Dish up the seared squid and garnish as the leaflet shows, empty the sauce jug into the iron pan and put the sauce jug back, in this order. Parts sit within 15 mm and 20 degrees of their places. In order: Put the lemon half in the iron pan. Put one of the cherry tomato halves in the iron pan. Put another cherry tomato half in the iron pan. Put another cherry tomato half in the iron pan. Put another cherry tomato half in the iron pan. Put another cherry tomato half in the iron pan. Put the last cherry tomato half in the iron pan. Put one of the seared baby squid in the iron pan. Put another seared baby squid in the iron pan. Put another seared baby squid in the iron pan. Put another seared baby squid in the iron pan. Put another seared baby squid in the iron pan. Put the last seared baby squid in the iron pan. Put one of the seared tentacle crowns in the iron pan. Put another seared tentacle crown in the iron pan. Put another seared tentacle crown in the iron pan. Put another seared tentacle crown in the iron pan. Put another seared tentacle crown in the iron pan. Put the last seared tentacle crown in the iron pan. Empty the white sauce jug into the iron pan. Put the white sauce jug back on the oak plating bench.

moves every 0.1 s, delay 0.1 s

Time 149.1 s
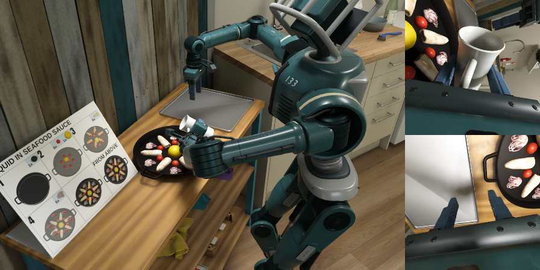C534 R492680590500600500463500407057e557621628 L493688540508528596552417520056e502633425

L500500500501500494500
L500500499500500494500
L500500500500500495500
L500499500500500495500
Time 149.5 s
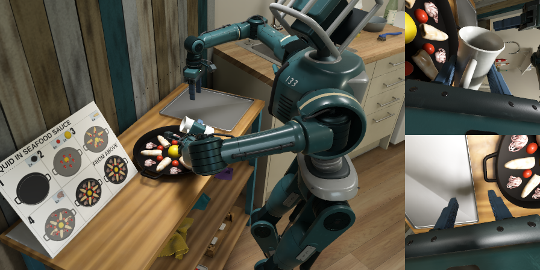C534 R492680590500600500463500407057e557621628 L493689540510527596545413520056e502632426

L500499500500500494500
L500499500501500494500
L501499500501501494500e499495505
L500500500500500494500
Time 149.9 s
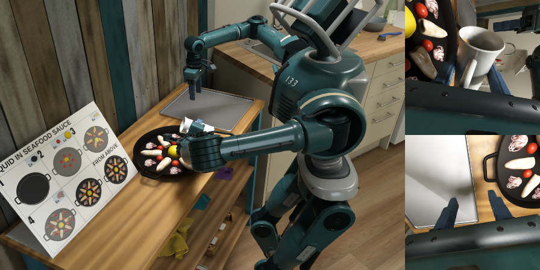C534 R492680590500600500462500407057e557621628 L494689540513525596537409519056e501631428

L499500500500500494500
L500500500501500494500
L500499500501500494500
L500500500500500494500
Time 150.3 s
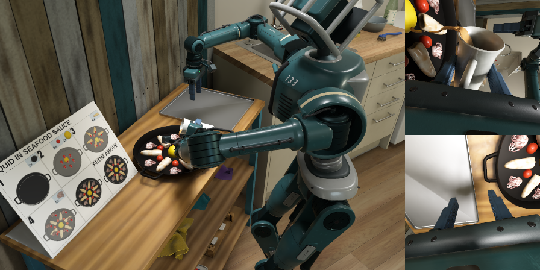C534 R492680590500600500462500407057e557621628 L493689540515523596528406519056e501630429

L499500500500500494500
L499500500500500494500
L499500500500500494500
L499500500501500494500
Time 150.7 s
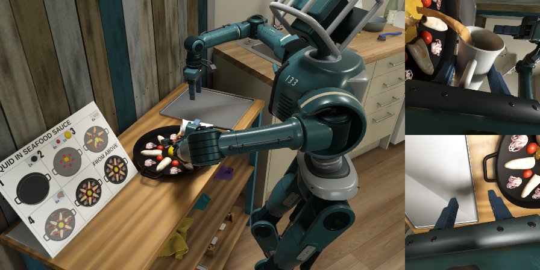C534 R492680590500600500463500407057e557621628 L493689540517522596520404519056e501630431

L499500500501500494500
L499500500500500494500
L499500500500500494500
L499500500500500494500
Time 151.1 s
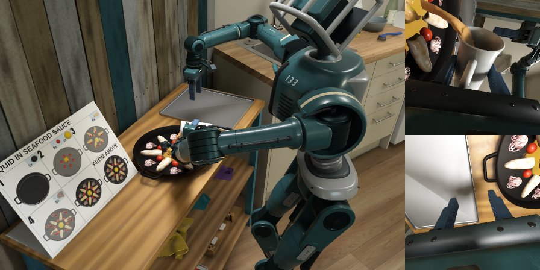C534 R492680590500600500463500407057e557621628 L492689540519520596511402518056e501630432

L499500499501500493500
L498499499501500491500e500505501
L497498500501500489500
L497496500500500488500e500504501
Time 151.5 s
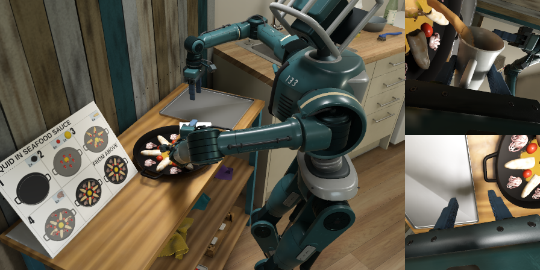C534 R492680590500600500463500407057e557621628 L492689539521516596498401517056e501631433

L497495500500500486500e500506501
L495494500501500485500e501505500
L494494500501500484500e500506503
L494494500501500483500e501506501
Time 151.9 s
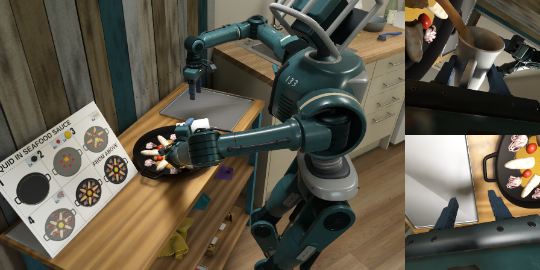C534 R492680590500600500463500407057e557621628 L490686539524510597476404516056e501633434

L494492499501500483500e500506502
L493488499501500484500
L496491500501500490500
hold
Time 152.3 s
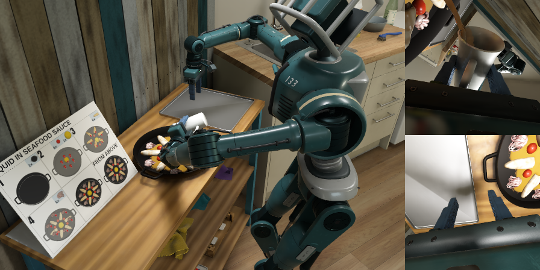C534 R492680590500600500462500407057e557621628 L487683539526504597456411515056e501634434

hold
hold
hold
hold
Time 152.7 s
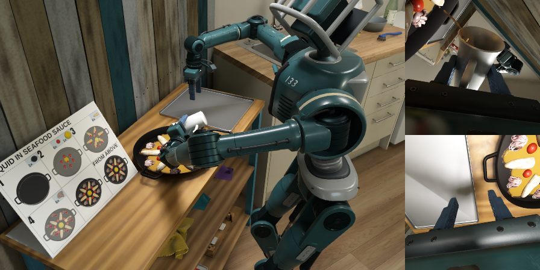C534 R492680590500600500462500407057e557621628 L487683539525503597456411515056e501634434

hold
hold
hold
hold
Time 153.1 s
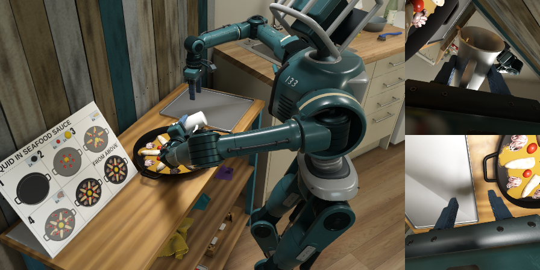C534 R492680590500600500462500407057e557621628 L487683539525503597456411515056e501634434

hold
hold
hold
hold
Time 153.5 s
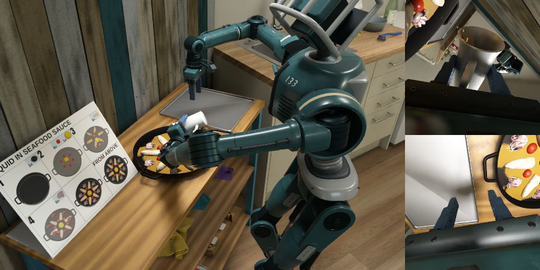C534 R492680590500600500463500407057e557621628 L487683539525503597456411515056e501634434

hold
hold
hold
hold
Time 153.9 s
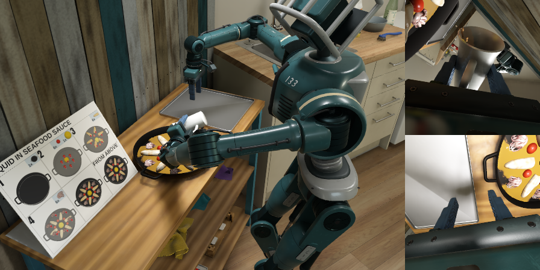C534 R492680590500600500463500407057e557621628 L487683539525503597456411515056e501634434

hold
hold
hold
hold
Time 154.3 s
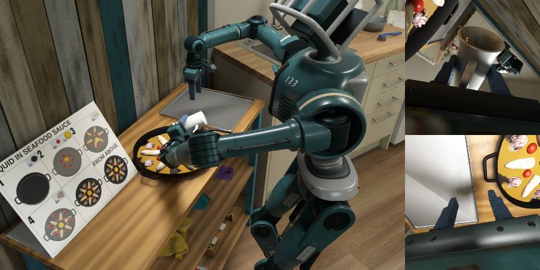C534 R492680590500600500463500407057e557621628 L487683539525503597456411515056e501634434

hold
hold
hold
hold
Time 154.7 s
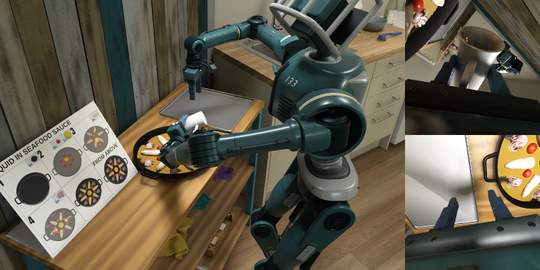C534 R492680590500600500463500407057e557621628 L487683539525503597456411515056e501634434

hold
hold
hold
hold
